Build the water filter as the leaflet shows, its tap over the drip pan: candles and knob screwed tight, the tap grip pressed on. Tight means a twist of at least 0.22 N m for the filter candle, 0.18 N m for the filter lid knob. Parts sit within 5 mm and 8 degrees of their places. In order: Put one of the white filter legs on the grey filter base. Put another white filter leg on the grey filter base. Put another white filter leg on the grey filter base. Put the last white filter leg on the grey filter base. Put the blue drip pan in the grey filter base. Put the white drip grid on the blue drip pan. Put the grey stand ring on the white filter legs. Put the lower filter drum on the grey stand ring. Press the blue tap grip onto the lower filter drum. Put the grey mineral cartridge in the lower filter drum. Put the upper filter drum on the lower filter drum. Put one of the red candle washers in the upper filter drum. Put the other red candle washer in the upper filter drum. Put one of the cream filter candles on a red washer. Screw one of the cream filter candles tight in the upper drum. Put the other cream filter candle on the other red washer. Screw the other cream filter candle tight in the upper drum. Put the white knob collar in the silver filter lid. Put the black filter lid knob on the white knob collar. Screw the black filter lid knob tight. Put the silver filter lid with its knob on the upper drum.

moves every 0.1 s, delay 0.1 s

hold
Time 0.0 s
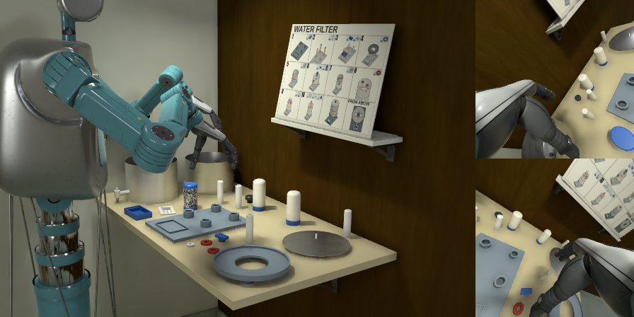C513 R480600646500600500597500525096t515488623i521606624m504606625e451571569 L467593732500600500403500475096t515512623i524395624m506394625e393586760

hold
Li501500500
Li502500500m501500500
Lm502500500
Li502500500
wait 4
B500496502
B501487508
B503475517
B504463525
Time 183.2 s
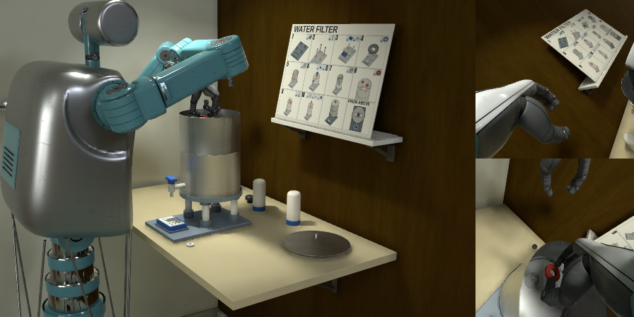C513 R471573688489599492582514556016t517525606i517568608m506545564e491521613 L484553733550587502413550496046t515484624i524423625m506422626e391576742

L500500500
hold
R500502500
R499510500
R499520499
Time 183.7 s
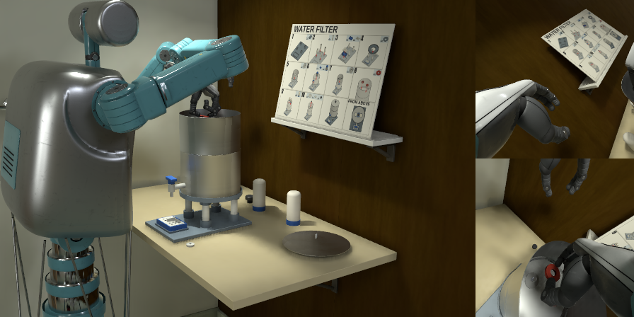C513 R471573688489599492582514556016t517525606i517568608m506545564e491521613 L484553733550587502413550496046t515484624i524423625m506422626e390576742

R500525499
R500525500e502508502
R500525500
R499524500
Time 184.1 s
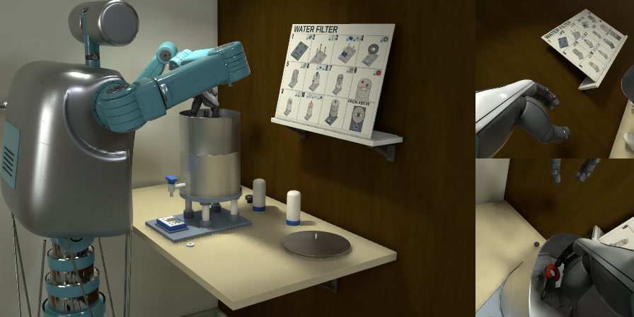C513 R471583688489599492582514556016t517525606i517568608m506545564e492525614 L484554733550587502413550496046t515484624i524423625m506422626e390576742

R500522500
R500519500
R500514500
R500509500
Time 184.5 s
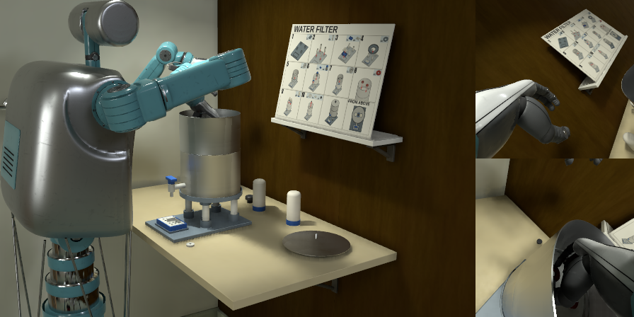C513 R471592688488599492582514556016t517525606i517568608m506545564e493529615 L484553733550587502413550496046t515484624i524423625m506422626e391576742

R500505500
hold
hold
hold
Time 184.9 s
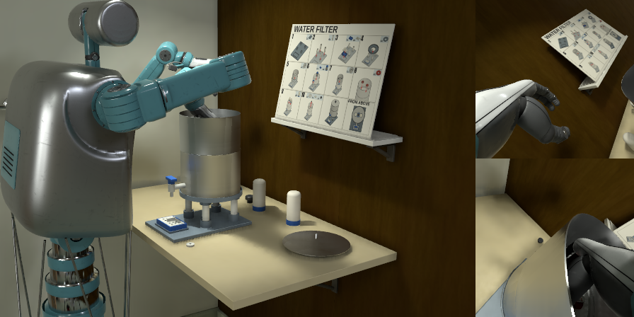C513 R471595688489599492582514556016t517525606i517568608m506545564e493531616 L484553733550587502413550496046t515484624i524423625m506422626e391576742

R500505500
R500509500
R500507500
hold
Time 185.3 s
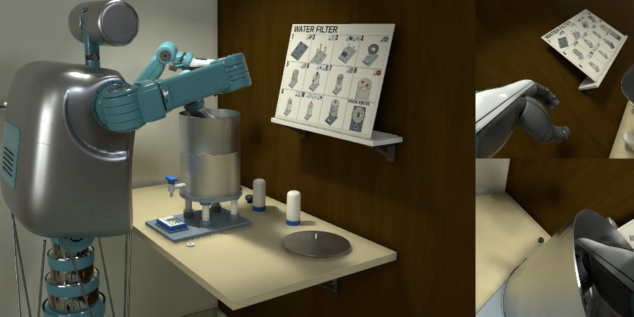C513 R471597688488599492581514556017t517525607i517568608m506545564e493532616 L484554733550587502413550496046t515484624i524423625m506422626e390576742

hold
Rt499501500i500497499
Rt500499500i500499500
Ri500501500
Rt500498500i500502500
